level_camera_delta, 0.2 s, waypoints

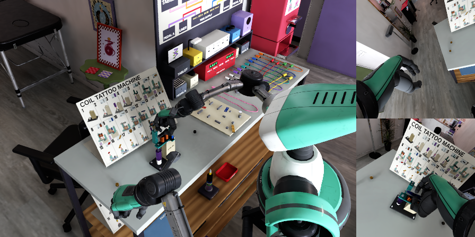R -64 891 956, -17 97 -19, -79 -2 62, 3, tips 17 33 106, 19 58 107, 6 44 66, -10 42 58, -21 41 53. L -124 753 495, 0 100 0, 93 0 -38, 21, tips 15 -29 124, 24 -65 125, 6 -65 126, -10 -40 66, -21 -40 59. Base. Camera 1950, 0 65 76, 100 0 0

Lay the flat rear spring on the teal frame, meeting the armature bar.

R501483500500501499501t500500500i500501500m500499505r500500505l501498504 L500500500500500500501t500500500m500500500r500500500l500500500 B500500500
